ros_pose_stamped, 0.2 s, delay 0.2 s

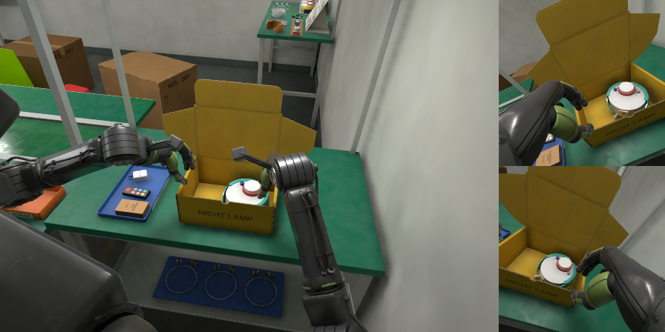R 554 -90 196, 9 31 -94, 97 20 16, 34, tips 15 22 124, 23 71 125, 6 72 126, -10 40 66, -21 39 60. L 505 106 197, 24 -25 -94, -94 -31 -16, 34, tips 15 -23 125, 24 -71 126, 7 -71 125, -10 -40 66, -22 -39 59. Base. Camera 2 -298 716, 72 33 -62, 44 -90 4
right_pose: {position: {x: 0.5539, y: -0.0902, z: 0.1959}, orientation: {x: -0.612, y: -0.773, z: -0.154, w: 0.062}}
right_gripper: {position: 0.0339}
right_thumb: {thumb_x: 0.0149, thumb_y: 0.0223, thumb_z: 0.1245}
right_index: {index_x: 0.0233, index_y: 0.0706, index_z: 0.1251}
right_middle: {middle_x: 0.0064, middle_y: 0.0717, middle_z: 0.1255}
right_ring: {ring_x: -0.0097, ring_y: 0.0402, ring_z: 0.0659}
right_little: {little_x: -0.0213, little_y: 0.0392, little_z: 0.0595}
left_pose: {position: {x: 0.5049, y: 0.1063, z: 0.1968}, orientation: {x: 0.790, y: -0.587, z: 0.174, w: 0.029}}
left_gripper: {position: 0.0336}
left_thumb: {thumb_x: 0.0153, thumb_y: -0.0227, thumb_z: 0.1248}
left_index: {index_x: 0.0237, index_y: -0.0711, index_z: 0.1256}
left_middle: {middle_x: 0.0065, middle_y: -0.0714, middle_z: 0.1254}
left_ring: {ring_x: -0.0105, ring_y: -0.0399, ring_z: 0.0661}
left_little: {little_x: -0.0216, little_y: -0.0390, little_z: 0.0592}
base: {forward: 0.0000, left: 0.0000, turn_left: 0.000}

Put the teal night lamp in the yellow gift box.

right_pose: {position: {x: 0.5630, y: -0.0749, z: 0.1476}, orientation: {x: -0.591, y: -0.794, z: -0.128, w: 0.066}}
right_gripper: {position: 0.0337}
right_thumb: {thumb_x: 0.0149, thumb_y: 0.0220, thumb_z: 0.1246}
right_index: {index_x: 0.0236, index_y: 0.0701, index_z: 0.1253}
right_middle: {middle_x: 0.0064, middle_y: 0.0716, middle_z: 0.1256}
right_ring: {ring_x: -0.0097, ring_y: 0.0402, ring_z: 0.0660}
right_little: {little_x: -0.0210, little_y: 0.0393, little_z: 0.0596}
left_pose: {position: {x: 0.5069, y: 0.0939, z: 0.1491}, orientation: {x: 0.805, y: -0.577, z: 0.140, w: 0.025}}
left_gripper: {position: 0.0338}
left_thumb: {thumb_x: 0.0153, thumb_y: -0.0227, thumb_z: 0.1250}
left_index: {index_x: 0.0237, index_y: -0.0714, index_z: 0.1256}
left_middle: {middle_x: 0.0065, middle_y: -0.0717, middle_z: 0.1255}
left_ring: {ring_x: -0.0095, ring_y: -0.0399, ring_z: 0.0661}
left_little: {little_x: -0.0213, little_y: -0.0390, little_z: 0.0590}
base: {forward: 0.0001, left: 0.0001, turn_left: 0.000}
